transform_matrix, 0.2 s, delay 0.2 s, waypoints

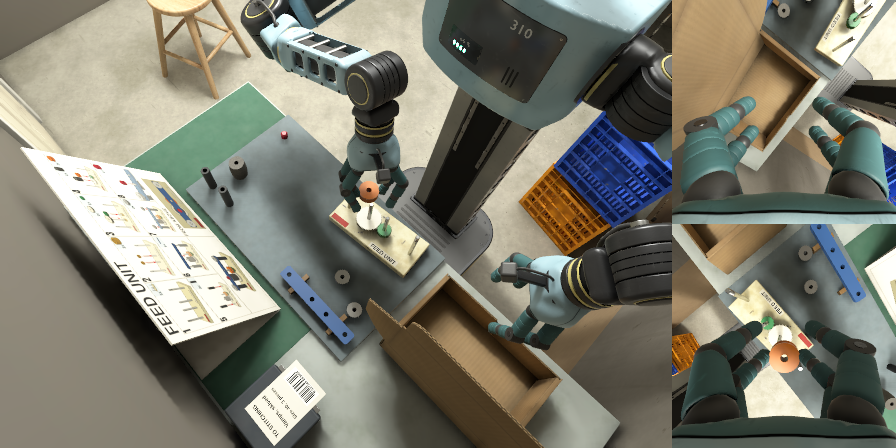R 385 13 172, 20 27 -94, 81 -58 1, 43, tips 19 -30 131, 19 30 131, -19 24 132, -19 -23 132. L 395 292 246, 14 -20 -97, -81 -58 0, 58, tips 19 37 131, 19 -37 131, -19 -38 131, -19 38 131. Base. Camera 673 217 847, -28 -28 -92, -73 69 1
right matrix: 0.546 0.813 0.203 0.385 0.765 -0.582 0.274 0.013 0.341 0.006 -0.940 0.172; gripper: 0.043; thumb: 0.019 -0.030 0.131; index: 0.019 0.030 0.131; middle: -0.019 0.024 0.132; ring: -0.019 -0.023 0.132
left matrix: 0.563 -0.814 0.142 0.395 -0.789 -0.581 -0.199 0.292 0.244 0.000 -0.970 0.246; gripper: 0.058; thumb: 0.019 0.037 0.131; index: 0.019 -0.037 0.131; middle: -0.019 -0.038 0.131; ring: -0.019 0.038 0.131
base: 0.000 0.000 0.000

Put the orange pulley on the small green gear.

right matrix: 0.505 0.842 0.188 0.364 0.791 -0.539 0.289 0.046 0.345 0.003 -0.939 0.141; middle: -0.019 0.006 0.127; ring: -0.019 -0.006 0.126
left matrix: 0.556 -0.819 0.141 0.395 -0.795 -0.574 -0.197 0.291 0.242 -0.003 -0.970 0.246; gripper: 0.059; index: 0.019 -0.038 0.131; middle: -0.019 -0.037 0.131
